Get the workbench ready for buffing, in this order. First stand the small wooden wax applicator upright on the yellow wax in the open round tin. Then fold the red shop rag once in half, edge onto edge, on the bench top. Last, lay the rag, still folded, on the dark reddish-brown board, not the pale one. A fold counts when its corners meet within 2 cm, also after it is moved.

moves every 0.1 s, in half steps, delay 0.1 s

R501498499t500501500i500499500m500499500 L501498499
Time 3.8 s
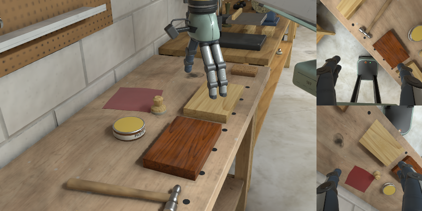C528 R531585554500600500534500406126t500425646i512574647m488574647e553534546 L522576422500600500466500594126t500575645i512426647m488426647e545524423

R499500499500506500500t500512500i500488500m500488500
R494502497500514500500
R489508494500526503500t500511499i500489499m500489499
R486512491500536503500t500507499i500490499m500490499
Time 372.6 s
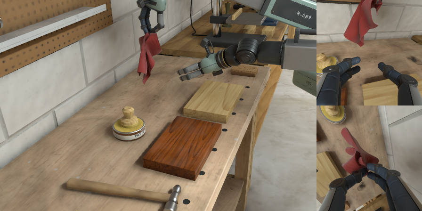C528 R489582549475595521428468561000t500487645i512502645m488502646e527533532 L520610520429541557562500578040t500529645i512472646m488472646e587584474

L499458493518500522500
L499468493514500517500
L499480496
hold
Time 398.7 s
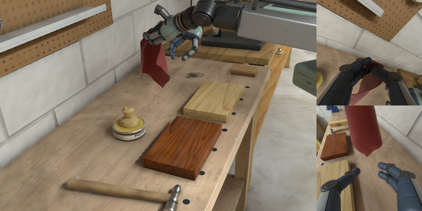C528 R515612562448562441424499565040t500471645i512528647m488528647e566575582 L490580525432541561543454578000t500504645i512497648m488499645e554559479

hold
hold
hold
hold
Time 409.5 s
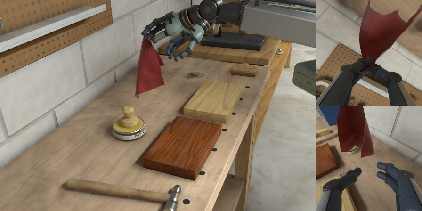C528 R510609556427558464455499589035t500473646i512526647m488525647e576575562 L488581529416541535486546412000t500502644i512501646m488498646e561559497

R486490480498532504500 L495500510500472500500
R491492484497524503500 L496498507500478500500
R495494489499514501500 L497498503500486500500
hold
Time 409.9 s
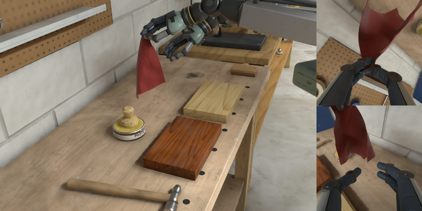C528 R507608553421557477472499596036t500473645i512526647m488526647e578575554 L487581531411541521500546411000t500502644i512500647m488498646e562559505

L501498499
hold
hold
hold
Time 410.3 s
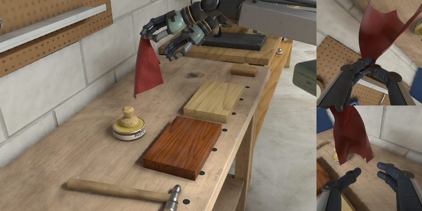C528 R507608553420556479473499596036t500473645i512526647m488526647e578575553 L487581531411541519502546411000t500502644i512500647m488498646e562559506

hold
hold
hold
hold
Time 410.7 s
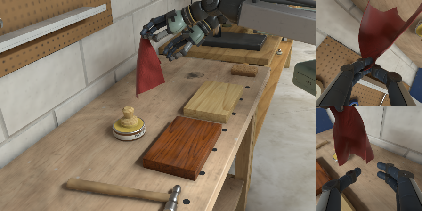C528 R507608553420556478473499596036t500473645i512526647m488526647e578575553 L487581531411541519502546411000t500502644i512500647m488498646e562559506

hold
hold
hold
hold
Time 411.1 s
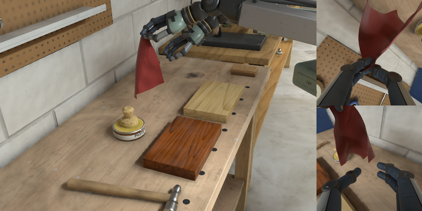C528 R507608553420556478473499596036t500473645i512526647m488526647e578575553 L487581531411541519502546411000t500502644i512500647m488498646e562559506

hold
hold
hold
hold
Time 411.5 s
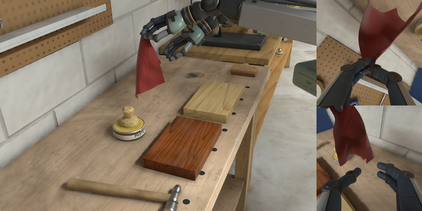C528 R507608553420556478473499596036t500473645i512526647m488526647e578575553 L487581531411541519502546411000t500502644i512500647m488498646e562559506

hold
hold
hold
hold
